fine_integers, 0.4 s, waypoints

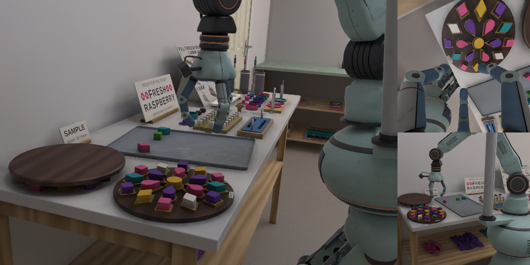R 260 395 168, -1 0 -100, 74 -67 -1, 62, tips 0 -39 146, 34 20 147, -34 19 147. Base. Camera -58 1112 365, 41 -87 -27, -89 -44 5
26023,39457,16793,-28670,-12693,79,6196,0,-3897,14648,3377,1958,14670,-3374,1943,14677,0,0,0

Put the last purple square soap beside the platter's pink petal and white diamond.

27535,37395,17639,-28722,-12719,114,6165,0,-3907,14646,3336,1984,14658,-3403,1988,14671,-49,29,-3
